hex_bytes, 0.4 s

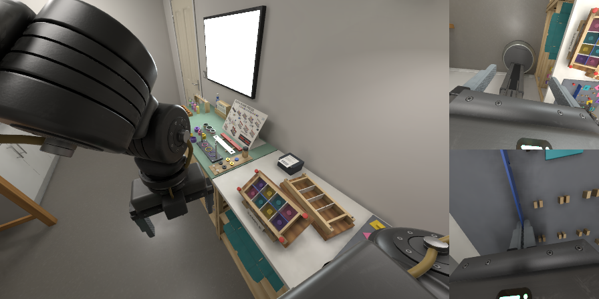R 570 690 72, 0 100 0, 84 0 55, 2. L -90 303 164, 0 100 0, 91 0 40, 110. Base. Camera 1588, 0 60 80, 100 0 0

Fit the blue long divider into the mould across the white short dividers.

89283365580580182AFF6800800800800800800000800800800
